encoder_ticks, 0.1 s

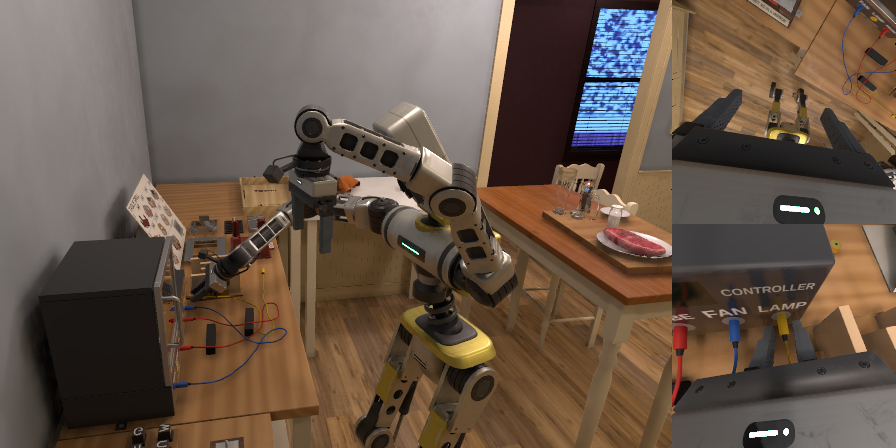R joints 81 67 -105 86 -144 45 60, 569 -493 50, 63 -36 -68, -25 -93 26, 26. L joints 148 8 -135 47 -30 111 -154, 462 144 491, 0 0 -100, 0 -100 0, 110. Torso joints 444. Base. Camera 825 921 858, -44 -82 -37, -89 46 3
2966,2806,851,3021,407,2557,2734,26,3728,2140,507,2577,1712,3311,295,110,444,0,0,2048

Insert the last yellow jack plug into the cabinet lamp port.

2985,2844,866,3097,404,2630,2758,26,3728,2140,507,2578,1712,3310,295,110,444,0,0,2048
